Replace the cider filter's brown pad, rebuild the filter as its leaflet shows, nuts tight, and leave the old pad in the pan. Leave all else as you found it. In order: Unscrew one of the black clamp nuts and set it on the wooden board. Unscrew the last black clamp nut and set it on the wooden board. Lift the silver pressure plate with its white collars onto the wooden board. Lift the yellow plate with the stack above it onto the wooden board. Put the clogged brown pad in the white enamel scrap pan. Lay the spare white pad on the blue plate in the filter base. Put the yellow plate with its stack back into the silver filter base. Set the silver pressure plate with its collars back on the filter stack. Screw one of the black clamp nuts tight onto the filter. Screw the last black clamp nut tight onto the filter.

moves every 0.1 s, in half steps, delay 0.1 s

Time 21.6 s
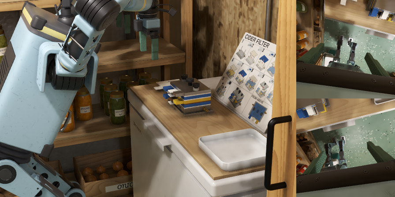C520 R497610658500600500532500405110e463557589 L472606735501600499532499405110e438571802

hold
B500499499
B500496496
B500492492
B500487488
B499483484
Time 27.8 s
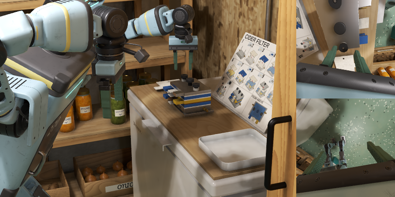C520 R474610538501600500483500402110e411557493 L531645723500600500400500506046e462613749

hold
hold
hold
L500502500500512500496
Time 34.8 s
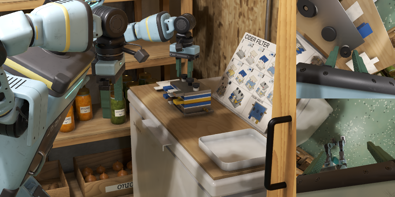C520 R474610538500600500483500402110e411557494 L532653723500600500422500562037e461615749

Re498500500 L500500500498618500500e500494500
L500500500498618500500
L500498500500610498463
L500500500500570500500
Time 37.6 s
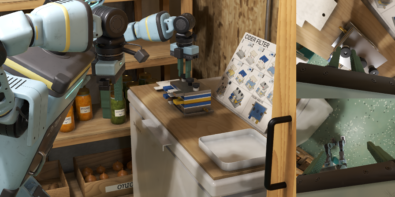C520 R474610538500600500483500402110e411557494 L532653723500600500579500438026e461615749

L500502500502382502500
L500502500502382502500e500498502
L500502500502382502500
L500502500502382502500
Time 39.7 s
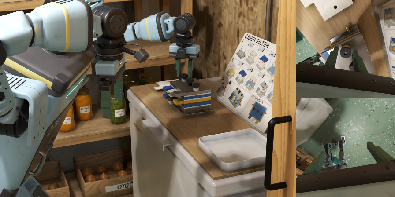C520 R474610538501600500483500402110e411557494 L532653723500600500588500453037e461615749

L500500500500618500500
L500502500500618500500
L500500500498618500500
L500500500498618500500
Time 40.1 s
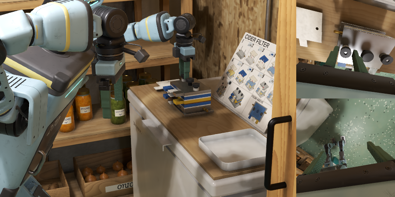C520 R474610538500600500483500402110e411556494 L532653723500600500520500402037e461615749

Re500502500 L500498500500620500500e500494500
L500500500500620500500
L500500500500618500500
L500500500500616500500
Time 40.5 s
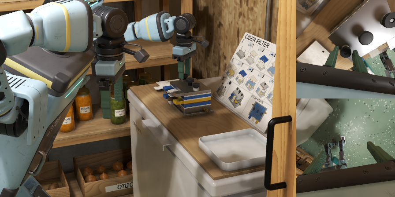C520 R474610538500600500483500402110e411557494 L532653723500600500436500423037e461615749

L500500500498618500500
L500500500498618500500
Re500502500 L500500500500618500500e498496500
L500500500500618500500
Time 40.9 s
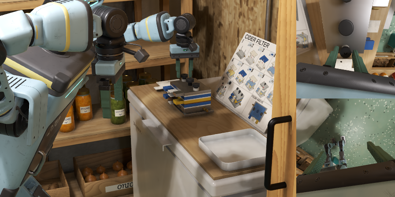C520 R474610538501600500483500402110e411557494 L532653723500600500400500500037e461615749

L500500500500618500500
L500500500500620500500
L500500500498620500500
L500500500498618500500
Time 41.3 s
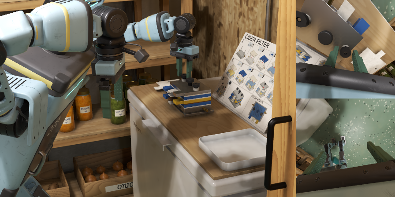C520 R474610538501600500483500402110e411557494 L532653723500600500438500578037e461615749

L500500500498618500500e500496502
L500500500500610500463
L500500500500568500500
L500502500500524500500
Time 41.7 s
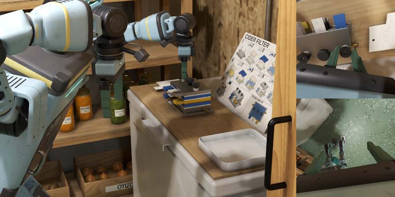C520 R474610538501600500483500402110e411556494 L532653723500600500514500599027e461615749

hold
L500500500500492500500
L500500500500452500500
L500500500500406500500
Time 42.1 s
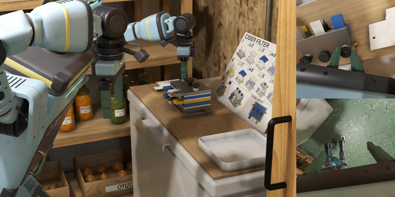C520 R474610538500600500483500402110e411556494 L532653723500600500512500599026e461615749

L500500500500386500500
Re500502500 L500500500502382500500e498494500
L500500500502382500500
L500500500502382500500
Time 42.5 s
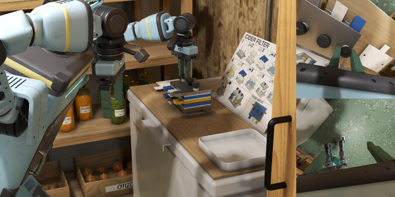C520 R474610538500600500483500402110e411557494 L532653723500600500434500575026e461615749

L500500500502382500500
L500500500502382502500
L500500500502382502500
L500500500502382502500
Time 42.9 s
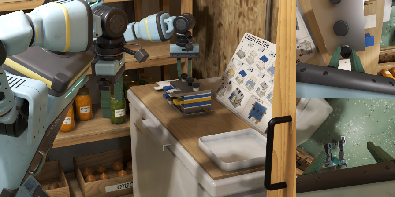C520 R474610538501600500483500402110e411557494 L532653723500600499400500496026e461615749

Re500502500 L500500500502380502500e500494500
L500500500502380502500
L500500500502382502500
L500500500502382502500
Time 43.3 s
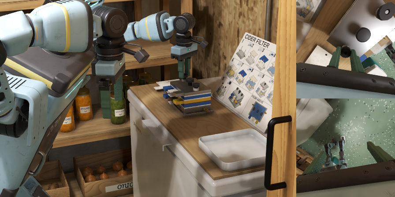C520 R474610538500600500483500402110e411557494 L532653723500600500440500420026e461615749

L500500500500382502500
L500500500500382500500
L500500500502382500500e500496500
L500500500502382500500
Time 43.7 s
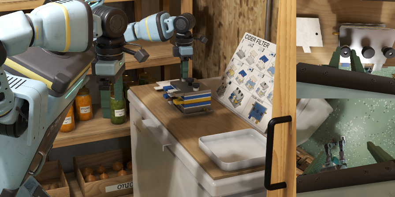C520 R474610538501600500483500402110e411557494 L532653723500600500524500403026e461615749

L500500500502380500500
L500500500502382502500
L500500500502382502500
Re500502500 L500500500502382502500e500494500
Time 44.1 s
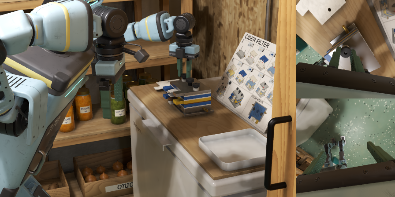C520 R474610538500600500483500402110e411556493 L532653723500600500590500457026e461615749

L500500500502382502500
L500500500502382502500
L500500500502382502500
L500500500502390502511
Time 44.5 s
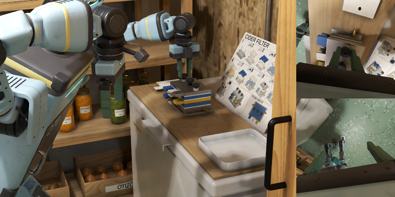C520 R474610538501600500483500402110e411557493 L532652723500600500590500543026e461614749

L500502500500430502500
L500502500500474500500
L500500500
hold
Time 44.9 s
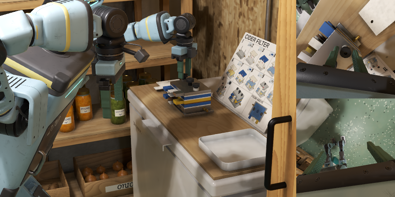C520 R474610538501600500483500402110e411557493 L532653723500600500565500576037e461615749

hold
L500500500500550500500
L500500500500598500500
Re500502500 L500500500500616500500e500494500
L500500500500618500500
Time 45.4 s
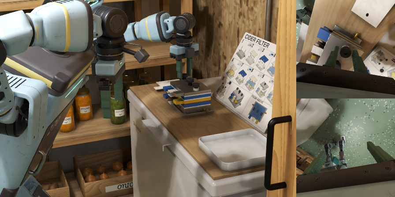C520 R474610538501600500483500402110e411557493 L532653723500600500587500549037e461615749

L500498500498620500500
L498500500498620502500
L500502500500618500500
L500500500500618500500
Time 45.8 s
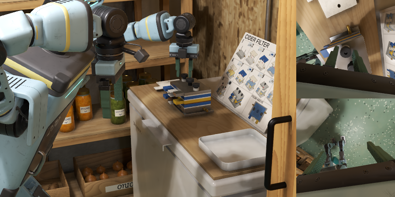C520 R474610538501600500483500402110e411557493 L532653723500600500593500463037e461615749

L500500500500618500500
Re500502500 L500500500498618500500e500494500
L500500500498618500500
L500498502500618500500
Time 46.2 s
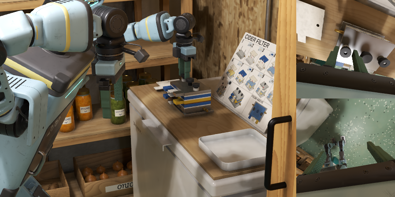C520 R474610538500600500483500402110e411557493 L532653723500600500530500405037e461615749

L500500500500618500500
L500502500500618500500
L500500500500618500500
L500500500500618500500
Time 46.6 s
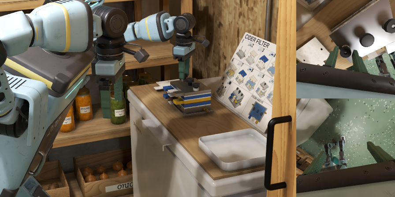C520 R474610538501600500483500402110e411557493 L532653723500600500445500417037e461615749

Re498500500 L500500500498618500500e500494500
L500500500498618500500
L500498500500618500500
L500500500500618500500
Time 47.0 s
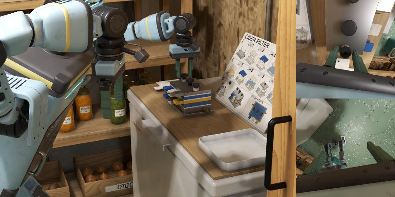C520 R474610538500600500483500402110e411557494 L532653723500600500401500490037e461615749

L500500500500618500500
L500500500500618500500
L500500500498620500500e498498502
L500500500498620500500
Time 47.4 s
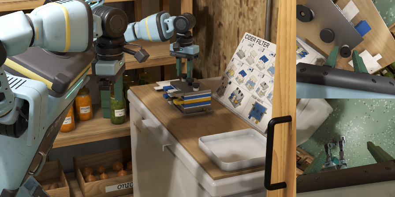C520 R474610538501600500483500402110e411557494 L532653723500600500429500570037e461615749

L500500500500618500500
L500502500500610500463
L500500500498570500500
hold
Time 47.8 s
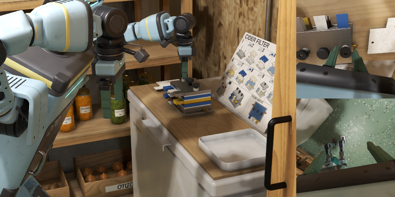C520 R474610538501600500483500402110e411557494 L532653723500600500508500600034e461615749

hold
L500500500500492500500
L500500500500450500500
Re500502500 L500500500500406500500e498494500
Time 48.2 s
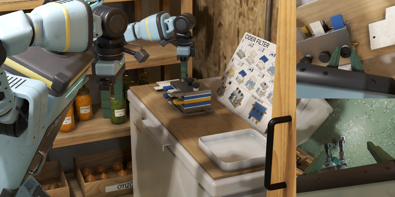C520 R474610538501600500483500402110e411557494 L532653723500600500517500599026e461615749

L500500500502386500500
L500500500502382500500
L500500500502382500500
L500500500502382502500
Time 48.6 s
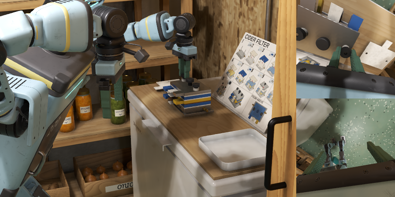C520 R474610538500600500483500402110e411557494 L532653723500600499442501582026e461615749

L500500500502382502500
Re500500502 L500500502502382502500e500494500
L500500502502380502500
L500500500502380502500
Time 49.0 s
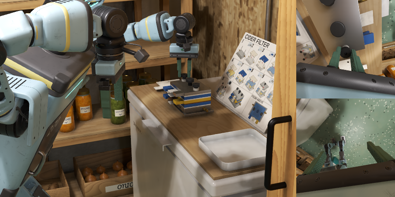C520 R474610538500600500483500402110e411557494 L532653723500600499400500508026e461615749

L500500500502382502500
L500500500502382502500
L498500500500382502500
L498500500500382500500e500496502
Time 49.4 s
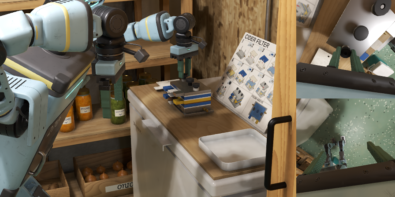C520 R474610538501600500483500402110e411557494 L532653723500600500431500427026e461615749

L498500500500380502500
L500500500500382502500
L500500500502382500500
L500500500502382500500
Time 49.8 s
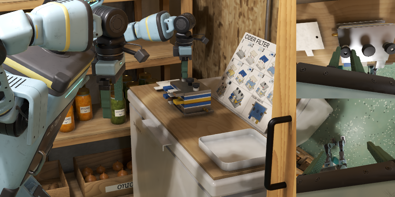C520 R474610538501600500483500402110e411556494 L532653723500600500513500401026e461615749

Re500502500 L498500500502382500500e500494500
L498500500502380500500
L500500500502380502500
L500500500502382502500
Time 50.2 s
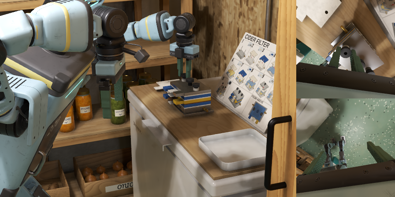C520 R474610538500600500483500402110e411557494 L532652723500600500585500447026e461614749

L500500500502382500500
L500500500502382502500
L500500500502382502500
Re500502500 L500500500502390500511e500494500
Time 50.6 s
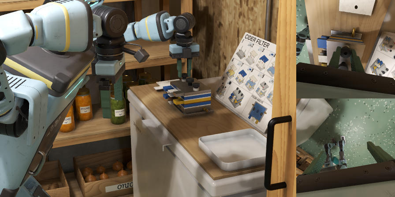C520 R474610538501600500483500402110e411557494 L532652723500600500595500532026e461615749

L500500500500430500500
hold
hold
hold
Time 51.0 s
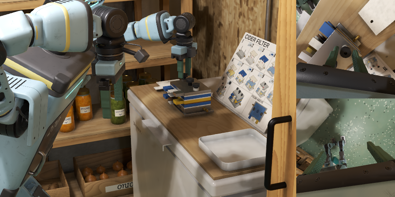C520 R474610538500600500483500402110e411557494 L532652723500600500565500576037e461614749

hold
L500500500500548500500
L500500500500598500500
L500500500500618500500
L500500500500618500500
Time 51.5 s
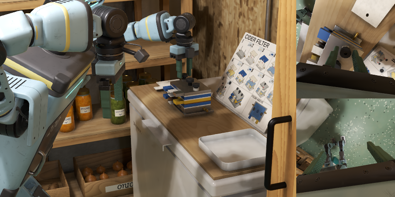C520 R474610538501600500483500402110e411557494 L532652723500600500588500548037e461615749

L500500500500618500500
Re498500500 L500500500498618500500e500494500
L500500500498618502500
L500498500500618500500
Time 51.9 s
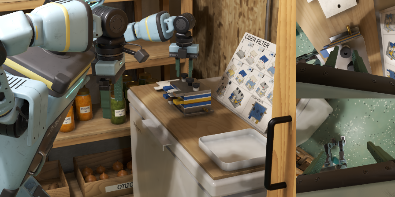C520 R474610538500600500483500402110e411557494 L532653723500600500593500463037e461615749

L500500500500618500500
L500500500498618500500
L500500500498618500500
L500500500500618500500
